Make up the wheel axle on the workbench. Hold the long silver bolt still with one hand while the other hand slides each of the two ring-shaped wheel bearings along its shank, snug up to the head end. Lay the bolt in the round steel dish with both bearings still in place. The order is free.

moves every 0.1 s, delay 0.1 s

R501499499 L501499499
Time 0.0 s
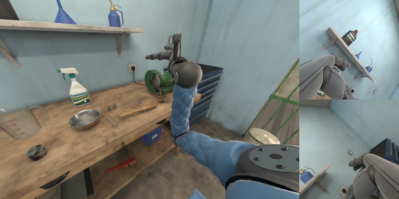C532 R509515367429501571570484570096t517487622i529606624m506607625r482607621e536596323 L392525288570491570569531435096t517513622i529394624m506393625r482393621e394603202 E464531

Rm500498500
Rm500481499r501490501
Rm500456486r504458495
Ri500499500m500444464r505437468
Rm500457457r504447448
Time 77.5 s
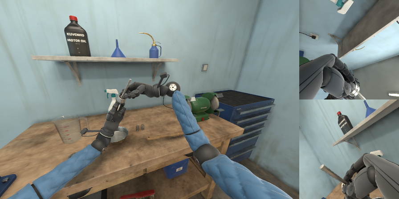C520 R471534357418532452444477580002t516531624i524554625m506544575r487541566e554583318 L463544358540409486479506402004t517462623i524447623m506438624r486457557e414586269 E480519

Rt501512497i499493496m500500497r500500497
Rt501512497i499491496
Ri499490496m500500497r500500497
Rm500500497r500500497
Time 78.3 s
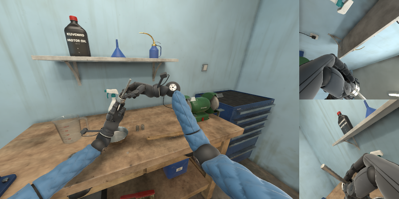C520 R471534357418532452444477580000t516534623i524553624m506544569r487541561e554583318 L463544358540409486479506402004t517462623i524446623m506438624r486457557e414586269 E480519

Rm500500497r500501497
Rt502508498m500500497
hold
Rm500501498r500501499
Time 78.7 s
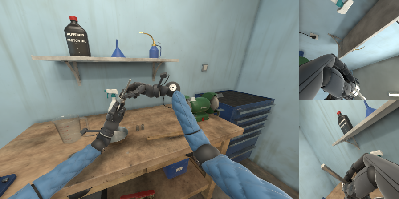C520 R471534357418532452444477580000t516533623i524554624m506544565r487541557e554583318 L463544358540409486479506402004t517462623i524446623m506438624r486457557e414586269 E480519

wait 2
Lt500492497m500509496
Lt499500500m500501500
Lt500501500i500499500m500499500
Lt500501500i500498500m500499500
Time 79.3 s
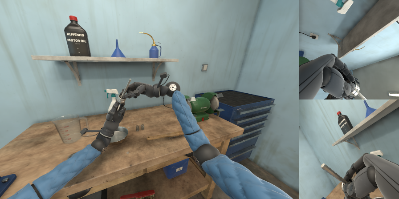C520 R471534357418532452444477580000t516533623i524554624m506545563r486542556e554583318 L463544358540409486479506402005t517463623i524446623m506437624r486457557e414586269 E480519

Lt500502500i500497500m500498500
Lt500503500i500496501m500498500
Lt500511500i501486501m500492499r500501504
Lt500517501i502481501m500488500r500502506
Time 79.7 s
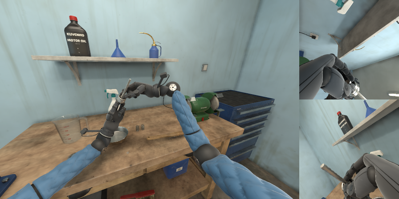C520 R471534357418532452444477580000t516533623i524554624m506545563r486542556e554583318 L463544358540409486479506402009t517465623i524444623m506435624r486457557e414586269 E480519

Lt500517501i501486501m500487500r500503507
Li501494500m500495500r500502506
Lt500506500m500502500
Lt500501500i500501500m500506500
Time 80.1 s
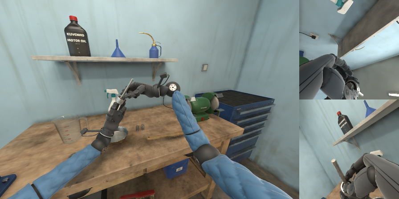C520 R471534357418532452444477580000t516534623i524553624m506545563r486542556e554584318 L463544358540409486479506402041t517482624i526427624m506422624r487460564e414586269 E480519

Lt500497500r500500501
Lt500495500
hold
hold
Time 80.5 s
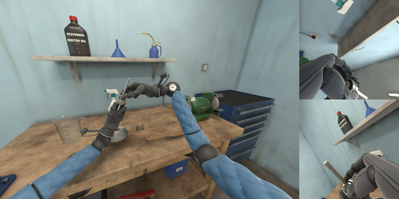C520 R471534357418532452444477580000t516534623i524553624m506545563r486542556e554584318 L463544358540409486479506402037t517481624i526428624m506428624r487460566e414586269 E480519

hold
L496508499500499500500
L490516499500498501500t500503500i500496500m500496500r500500501
L480513491498492505500t500509500i501490500m500491500
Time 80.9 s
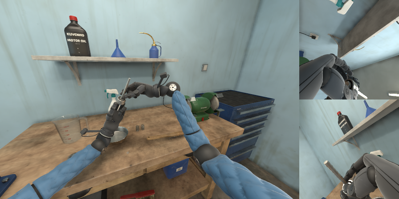C520 R471534357418532452444477580000t516534623i524553624m506545563r486542556e554584318 L462545358540409486479506402035t517479624i526428624m506428624r487460566e414586269 E480519

R499499499501500500500 L472505481497485509500t500512500i501488500m500488500
R495503500505500496500 L469499475496482511500i501491500
R493508504509499491500 L470495473496481512500
R491513508513499487500 L471493473496481513500
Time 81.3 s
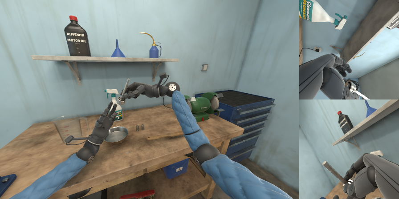C520 R470535358419535453444476579000t516534623i524553624m506545563r486542556e554583319 L452549353552414499498500400056t517489624i527417625m506417624r487460567e400592257 E480519

R488517511516499484500t503509498i499492497 L472493473496481513500
R486518511516498483500t504511497i499490496 L473493473497480513500
R486518511517498483500t504512496i499489495 L474493473497481513500
R487519510517499483500t504514495i499487494 L476492474497482512500
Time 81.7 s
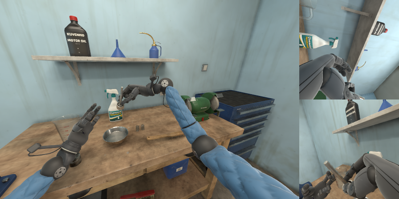C520 R466544363431562461436473572000t516534623i524553624m506545563r486542556e552574321 L440547342564427522529496404059t517491624i527415625m506415624r487460567e392603239 E480519

R488518510517499483500t504516494i499484493 L477492475497482512500
R488519511517499483500t504517494 L479494480497485510500
R487519510517499483500 L484496485498489506500
R486520510517499483500i499484492 L492497492500494503500
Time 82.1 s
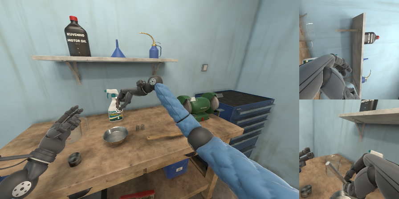C520 R460554369452585479427474563000t515535623i524552624m506545563r486542556e547567323 L429546333568441543553498415059t517491624i527415625m506415624r487460567e406620229 E480519

R486520510517499483500 L498498497
R486520510517499483500
R486521510517498483500 L501498499500500500500
R486523510518498483500
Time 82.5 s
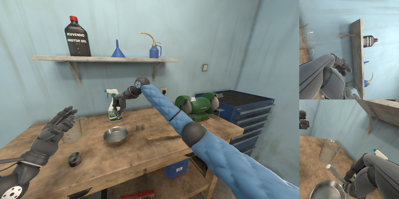C520 R454565375477597503419479555000t515535623i524552624m506545563r486542556e540561322 L427546331567443547557500418059t517491624i527415625m506415624r487460567e409621228 E480519

R486525509517499484500
R488530507514499486500t507517494i499485493
R492534505511499490500
R496530502507499495500
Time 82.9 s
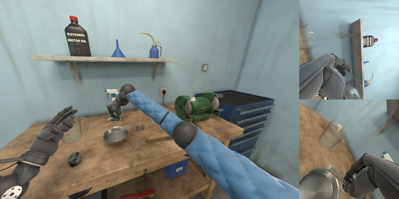C520 R449577381501597526414487549000t515535623i524552624m506545563r486542556e532560319 L427546331567443547557500418059t517491624i527415625m506415624r487460567e409621228 E480519

R500521500
R501510499500500500500
R501502498
hold
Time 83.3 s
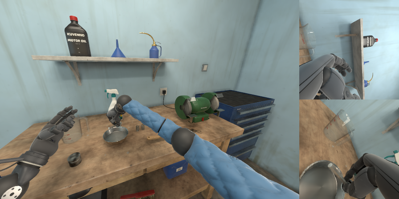C520 R448588382505595532413489548000t515535623i524552624m506545563r486542556e531566318 L427546331567443547557500418059t517491624i527415625m506415624r487460567e409621228 E480519

hold
hold
hold
R502498499 L502498499
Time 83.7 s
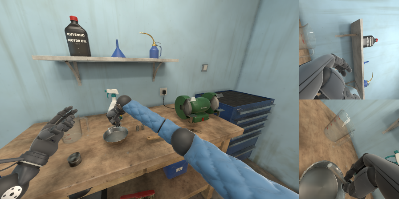C520 R448588382505595531413489548000t515535623i524552624m506545563r486542556e531566318 L427546331567443547557500418059t517491624i527415625m506415624r487460567e409621228 E480519

R503497499 L503498500
hold
hold
hold
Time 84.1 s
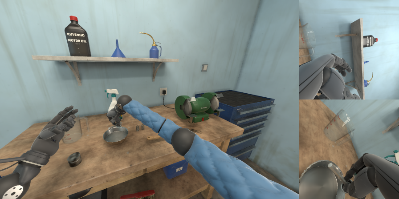C520 R448588382505595531413489548000t515535623i524552624m506545563r486542556e532566318 L427545331567443547557500418059t517491624i527415625m506415624r487460567e409621228 E480519

hold
hold
hold
R500508497507501499500
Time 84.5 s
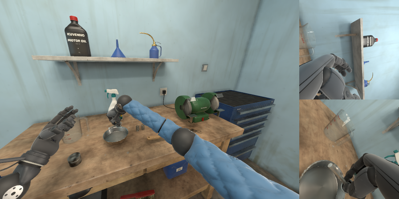C520 R448588382505595531413489548000t515535623i524552624m506545563r486542556e532566318 L427545331567443547557500418059t517491624i527415625m506415624r487460567e409621228 E480519

R499519495513501498500e509516500
R500522495513501497500e508517499 L501499499
R500517496510501498500
R500514497507500499500
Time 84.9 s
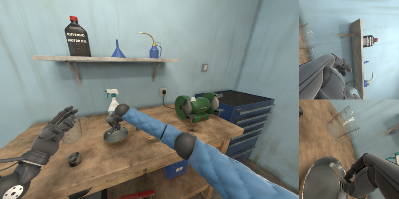C520 R448595381508589545413484547000t515535623i524552624m506545563r486542556e535571318 L427546331567443547557500418059t517491624i527415625m506415624r487460567e409621228 E480519

R501510499
R501509499502500500500
R501507499502500500500
R501504499
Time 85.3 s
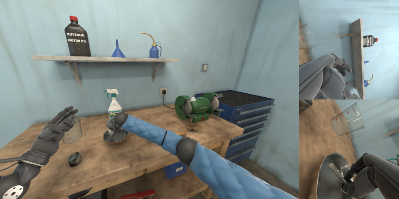C520 R448601381509586551413482546000t515535623i524552624m506545563r486542556e536576318 L427546331567443547557500418059t517491624i527415625m506415624r487460567e409621228 E480519

hold
hold
R501499501
R502498503
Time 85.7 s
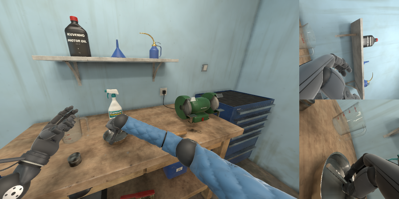C520 R448602381509585552413482546000t515535623i524552624m506545563r486542556e536577318 L427546331567443547557500418059t517491624i527415625m506415624r487460567e409621228 E480519

Rt508517494i499484492
hold
R502498501501500500500
hold
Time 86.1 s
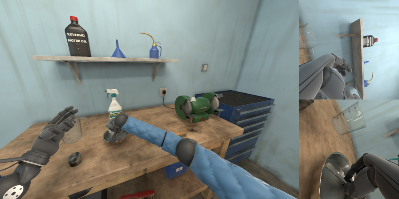C520 R448601382509585551413482545000t516535623i524552624m506545563r486542556e536576318 L427546331567443547557500418059t517491624i527415625m506415624r487460567e409621228 E480519

hold
Rt503509498i499492497
Rt499500500i500499500
Rt500499500i500501500
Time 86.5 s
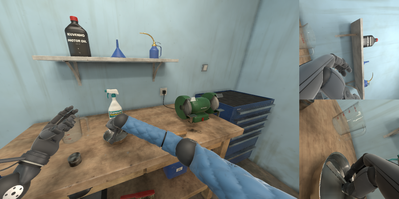C520 R448601382509585552413482545000t517534623i524552624m506545563r486542556e536576318 L427546331567443547557500418059t517491624i527415625m506415624r487460567e409621228 E480519

Rt500499500i500501500
Rt500498499i500502499
Rt500498500i500502500
R501499499t500492500i501511500m500499504r500499504
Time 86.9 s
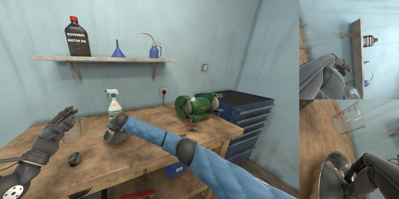C520 R448601382509585552413482545001t516532623i524555624m506545563r486542556e536576317 L427546331567443547557500418059t517491624i527415625m506415624r487460567e409621228 E480519

Rm500500506r500498506
Rm500500506r500498507
Rt500499500m500500506r500499506
R501492499t500502500m500499505r500500504
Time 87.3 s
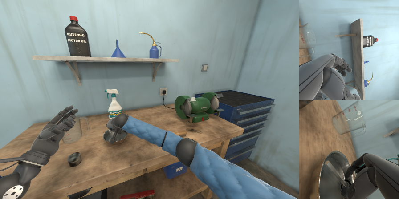C520 R448602382509585552413482545013t516525623i525565624m506545568r487540562e536576317 L427546331567443547557500418059t517491624i527415625m506415624r487460567e409621228 E480519

R501481499m500499504
R503472498t501495500i501507500m500499503r500500501
R508468498t500490500i501511500m500500502r500500501
R517465498
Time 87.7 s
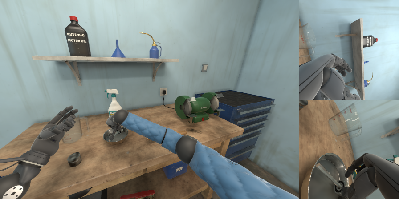C520 R448595382509585552413481545013t517526623i525567624m506544574r487540566e536573318 L427546331567443547557500418059t517491624i527415625m506415624r487460567e409621228 E480519

R529462499t500494500
R536463499e528486510
R538464498
R533468498
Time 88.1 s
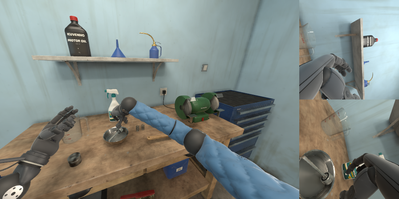C520 R459579382509585552413481545027t517516623i526576624m506544575r487540567e545568322 L427545331567443547557500418059t517491624i527415625m506415624r487460567e409621228 E480519

R525476498
R515485498
hold
hold
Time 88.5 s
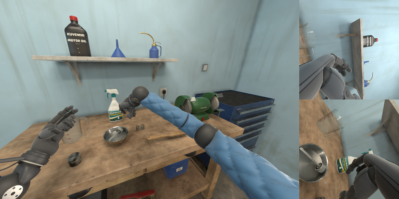C520 R470569381509585552413481545028t517516623i526577624m506544575r487540567e554564324 L427545331567443547557500418059t517491624i527415625m506415624r487460567e409621228 E480519

hold
hold
hold
hold
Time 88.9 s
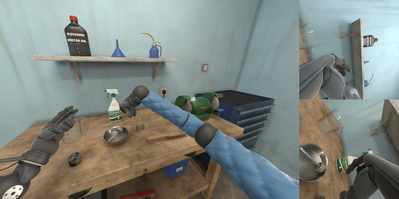C520 R470569381509585552413481545028t517516623i526577624m506544575r487540567e554564324 L427545331567443547557500418059t517491624i527415625m506415624r487460567e409621228 E480519

R500499499
hold
hold
hold
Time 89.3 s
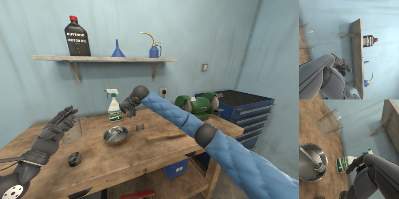C520 R470569381509585552413481545028t517516623i526577624m506544575r487540567e554564324 L427545331567443547557500418059t517491624i527415625m506415624r487460567e409621228 E480519

done
